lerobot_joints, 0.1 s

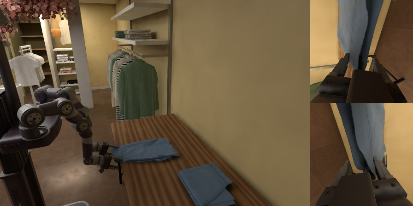R joints -26 90 49 46 26 -70 -87, 490 -86 -21, 91 -2 -41, 41 -1 91, 69. L joints -26 90 45 51 24 -71 -87, 488 73 -21, 91 -2 -42, -42 1 -91, 70. Torso joints 862. Base. Camera 370 -1205 877, 32 88 -36, 94 -34 -1
{"right_j1.pos": -25.5, "right_j2.pos": 89.6, "right_j3.pos": 49.0, "right_j4.pos": 46.0, "right_j5.pos": 26.1, "right_j6.pos": -69.9, "right_j7.pos": -87.5, "right_grip.pos": 74, "left_j1.pos": -26.2, "left_j2.pos": 90.2, "left_j3.pos": 45.1, "left_j4.pos": 51.2, "left_j5.pos": 23.6, "left_j6.pos": -70.9, "left_j7.pos": -87.2, "left_grip.pos": 74, "t1.pos": 862.5, "forward.pos": 0.0, "left.pos": 0.0, "turn_left.pos": 0.0}

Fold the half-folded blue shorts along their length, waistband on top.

{"right_j1.pos": -26.5, "right_j2.pos": 89.1, "right_j3.pos": 50.1, "right_j4.pos": 46.8, "right_j5.pos": 26.8, "right_j6.pos": -70.9, "right_j7.pos": -86.8, "right_grip.pos": 73, "left_j1.pos": -27.1, "left_j2.pos": 89.8, "left_j3.pos": 46.0, "left_j4.pos": 51.9, "left_j5.pos": 24.3, "left_j6.pos": -71.9, "left_j7.pos": -86.5, "left_grip.pos": 74, "t1.pos": 862.3, "forward.pos": -0.1, "left.pos": 0.1, "turn_left.pos": 0.0}
